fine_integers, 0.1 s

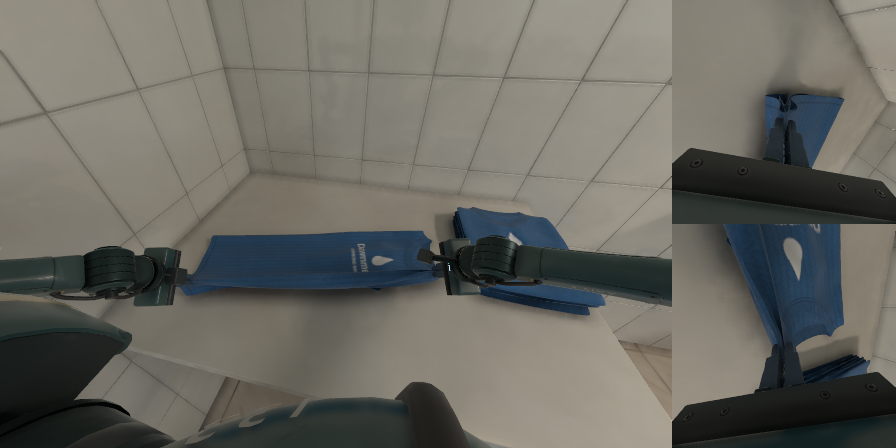R 544 -96 874, 51 20 -83, 78 29 55, 4. L 336 474 869, 51 19 -84, 79 28 54, 4. Base. Head 18 40. Camera 110 26 1340, 73 24 -64, 31 -95 0
54364,-9564,87364,15551,22501,6836,424,33643,47411,86876,15740,22396,6654,405,0,0,0,3125,6987

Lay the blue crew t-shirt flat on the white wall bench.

53330,-10007,86055,15684,22725,6448,250,32543,47010,85561,15882,22619,6269,236,-1,2,0,3113,6995
